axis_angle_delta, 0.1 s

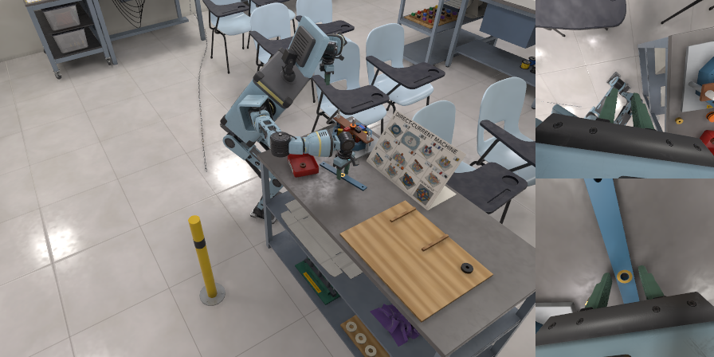R 594 -347 14, 0 -1 -100, -37 -93 0, 48. L 309 218 184, 0 0 -100, 53 -85 1, 25. Base. Camera 956 -1867 1395, -34 66 -67, 91 42 -4

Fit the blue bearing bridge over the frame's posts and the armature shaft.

right position: 0.0 0.0 0.0; gripper: 2.0
base: 0.0 0.0 0.0
